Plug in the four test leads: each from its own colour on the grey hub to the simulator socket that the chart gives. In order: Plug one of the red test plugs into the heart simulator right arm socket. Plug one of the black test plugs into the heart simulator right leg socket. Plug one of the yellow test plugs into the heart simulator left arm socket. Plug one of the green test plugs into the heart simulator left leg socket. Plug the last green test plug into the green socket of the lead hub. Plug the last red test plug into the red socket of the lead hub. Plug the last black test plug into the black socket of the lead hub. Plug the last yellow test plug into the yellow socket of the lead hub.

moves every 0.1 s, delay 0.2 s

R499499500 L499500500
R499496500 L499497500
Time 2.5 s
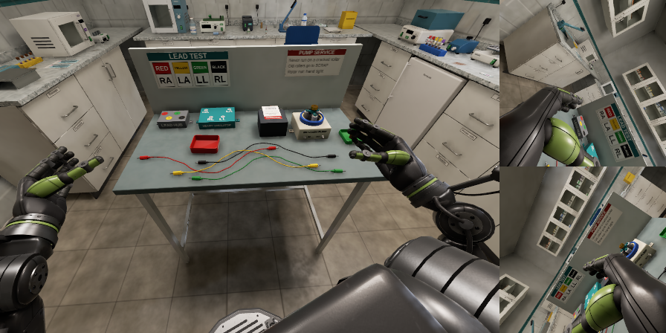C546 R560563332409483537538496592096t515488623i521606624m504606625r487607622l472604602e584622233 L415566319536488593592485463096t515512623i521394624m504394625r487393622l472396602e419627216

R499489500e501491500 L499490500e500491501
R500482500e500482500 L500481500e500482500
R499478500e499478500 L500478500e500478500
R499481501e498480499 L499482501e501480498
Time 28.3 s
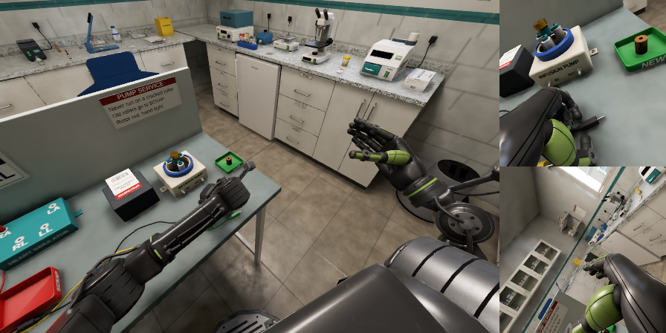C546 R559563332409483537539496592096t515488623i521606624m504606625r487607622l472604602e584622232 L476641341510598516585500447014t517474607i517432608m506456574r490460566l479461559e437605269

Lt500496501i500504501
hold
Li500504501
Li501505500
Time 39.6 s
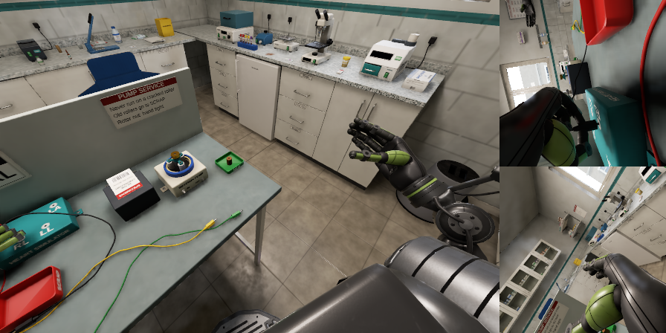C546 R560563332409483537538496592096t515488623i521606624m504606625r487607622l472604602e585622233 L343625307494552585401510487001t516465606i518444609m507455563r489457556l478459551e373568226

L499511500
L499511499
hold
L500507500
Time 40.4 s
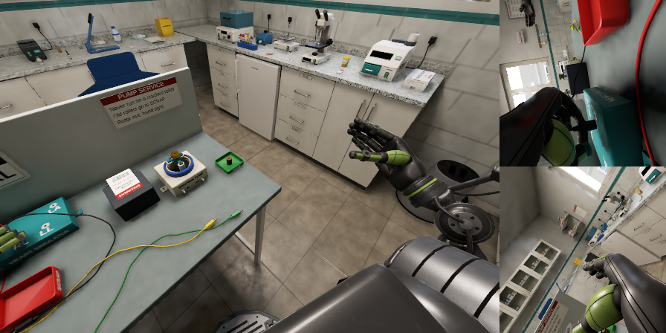C546 R560563332409483537538496592096t515488623i521606624m504606625r487607622l472604602e585622233 L343626307494553585401510487001t516465606i518444609m507455563r489457556l478459551e374569226

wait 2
Lt502486492i503515491
Lt499500500i500501500
Lt500502500i500498500
Lt501504500i500496500
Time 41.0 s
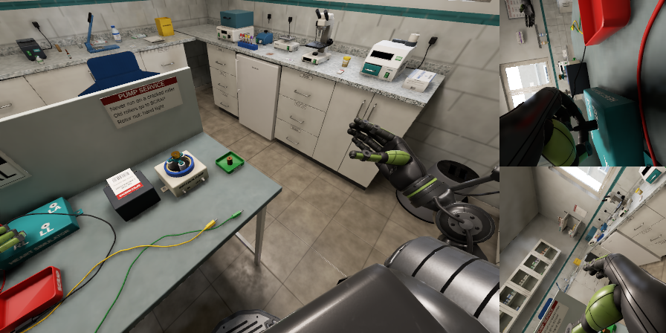C546 R560563332409483537538496592096t515488623i521606624m504606625r487607622l472604602e585622233 L344625306494553584401509487001t517465607i519444609m507455563r489457556l478459551e374567224

L501497501t501508499i499489499m500501503r500501502l500501501
Lt500510499i498489499m500501506r500502504l501503503
Lt500505499i499493499m500501507r500501503l501502505
Lt500500499m500500506r500501506l501501503
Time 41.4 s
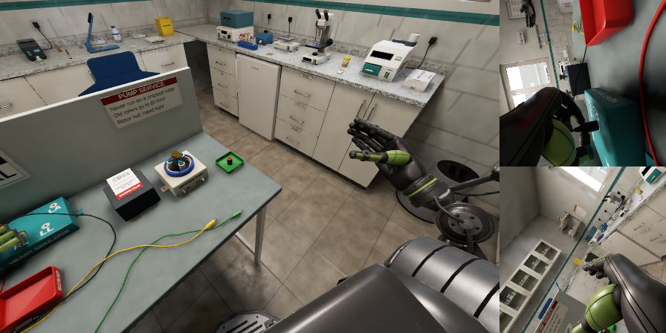C546 R560563332409483537538496592096t515488623i521606624m504606625r487607622l472604602e585622233 L344625307495553585401510488009t517471607i518439609m507456564r490458556l478459551e374567225

Lt500497500m500500505l500500502
Li500501500r500501505l500500502
Lr500500502
Lr500500502l501500502
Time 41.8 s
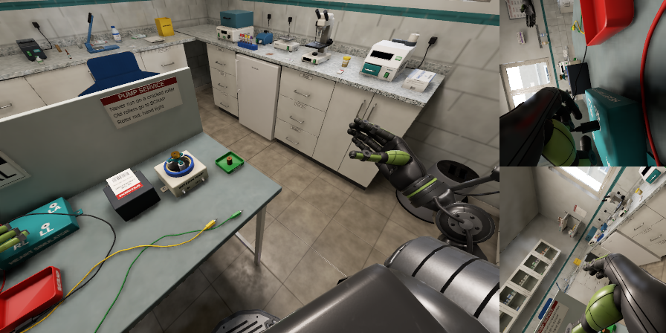C546 R560563332409483537538496592096t515488623i521606624m504606625r487607622l472604602e585622233 L344625307494553585401510487016t517475606i517432608m507457572r490459563l478461556e374567224

L502496497500501501500l501500502
L504491491500502501500
L508486487501505503500l500500501
L513483485503509506500
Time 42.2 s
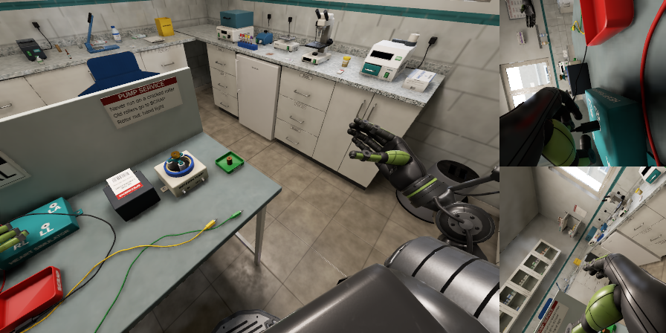C546 R560563332409483537538496592096t515488623i521606624m504606625r487607622l472604602e585622233 L344624306495553585401509488014t517474607i517433608m507457574r490460566l479461558e374567224

L519483487504513510500
L523485491505517513500e497483487
L527488495506521514500
L529490498506522515500
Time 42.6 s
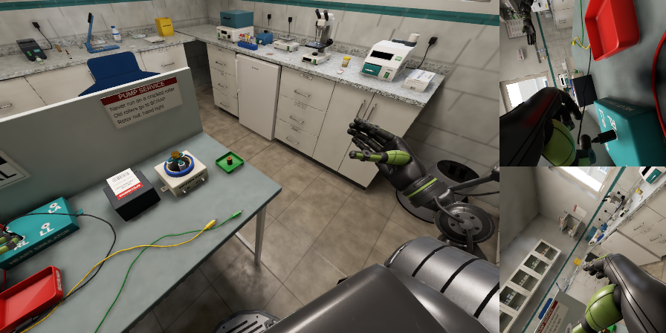C546 R560563332409483537538496592096t515488623i521606624m504606625r487607622l472604602e585622233 L348619301499550586400503498014t517474607i517433608m507457574r490460566l478461559e372560214

L529491500506523516500
L529492502506523516500
L529493503506523516500
L530494505506523516500
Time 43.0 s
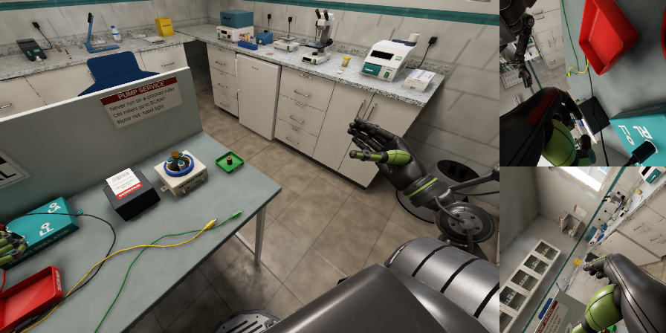C546 R560563332409483537538496592096t515488623i521606624m504606625r487607622l472604602e585622233 L362613299518544588408476531014t517474607i517433608m507457574r490460566l478461559e371555212

L530495505506523516500
L530495506506523516500
L530495506506523516500e501489509
L529496506506522516500e502486509
